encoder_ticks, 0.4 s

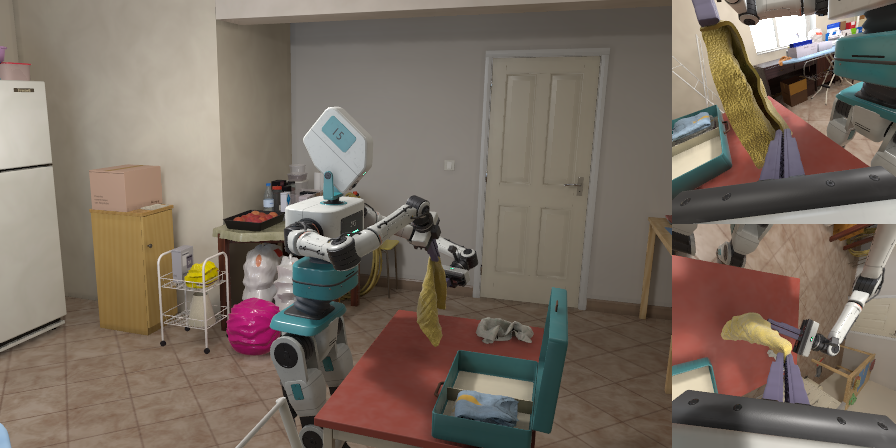R joints 93 40 -70 101 110 -73 -110, 464 -21 366, 8 64 -77, 9 76 64, 4. L joints 62 43 -72 80 138 -76 -92, 427 63 189, -36 -85 -39, -92 40 -3, 3. Torso joints 388. Base. Camera 975 -1963 895, -41 89 -21, 91 42 0
3109,2499,1251,3194,3304,1212,800,4,2753,2537,1224,2962,3621,1178,996,3,388,0,0,2048

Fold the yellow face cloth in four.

3152,2530,1213,3307,3200,1232,1054,0,2795,2639,1219,3112,3534,1264,1098,0,388,0,0,2048
